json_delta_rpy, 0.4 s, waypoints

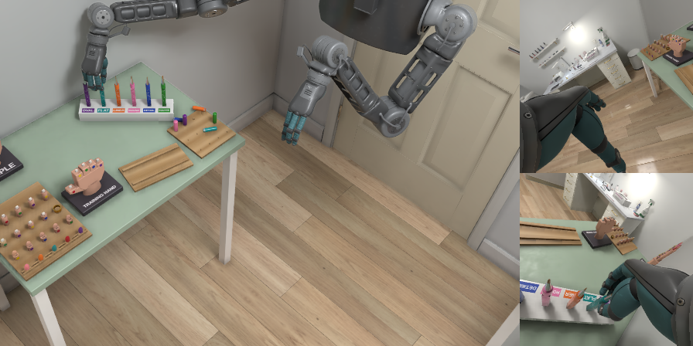R 499 -687 891, -10 -2 -100, 96 25 -10, 15, tips 15 31 124, 24 62 125, 6 62 125, -10 40 66. L 460 -3 1068, 0 0 -100, -100 0 0, 96, tips 15 12 123, 21 -106 124, 4 -106 125, -13 -107 122. Base. Camera 1612 474 2301, -58 -29 -76, -52 85 7

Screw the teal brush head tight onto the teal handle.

{"right": {"position": {"x": -0.1, "y": 0.0, "z": 0.1}, "rotation": {"roll": 0.1, "pitch": 0.3, "yaw": -0.3}, "grip": 0.11, "thumb": {"thumb_x": 0.0, "thumb_y": 5.0, "thumb_z": 0.0}, "index": {"index_x": -1.0, "index_y": -4.0, "index_z": 0.0}, "middle": {"middle_x": 0.0, "middle_y": -5.0, "middle_z": 0.0}, "ring": {"ring_x": 0.0, "ring_y": 0.0, "ring_z": 0.1}}, "left": {"position": {"x": -0.2, "y": 0.0, "z": 0.2}}, "base": {"forward": 0.0, "left": 0.2, "turn_left": 0.0}}
